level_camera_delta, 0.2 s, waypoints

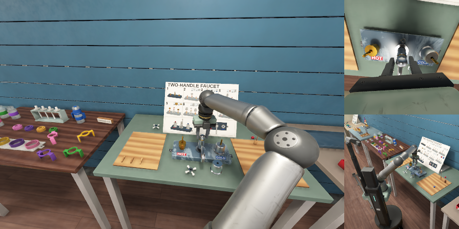R 165 467 589, 0 100 0, 100 0 7, 40. Base. Camera 595, 0 49 87, 100 0 0

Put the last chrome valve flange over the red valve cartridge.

R500487499 B500500500
